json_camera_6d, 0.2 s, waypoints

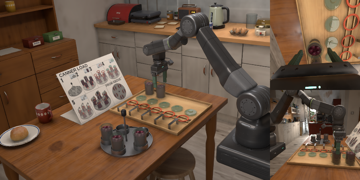R 151 -42 1754, 8 91 40, -65 35 -68, 86. Base. Camera 1536, -8 -91 -40
{"arm": {"position": [0.151, -0.042, 1.754], "rotation": [0.759, 0.203, -0.619, -0.647, 0.349, -0.678], "gripper": 0.086}, "base": [0.000, 0.000, 0.000]}

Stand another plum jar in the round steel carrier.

{"arm": {"position": [0.152, -0.028, 1.759], "rotation": [0.759, 0.205, -0.618, -0.646, 0.351, -0.678], "gripper": 0.086}, "base": [0.000, 0.000, 0.000]}
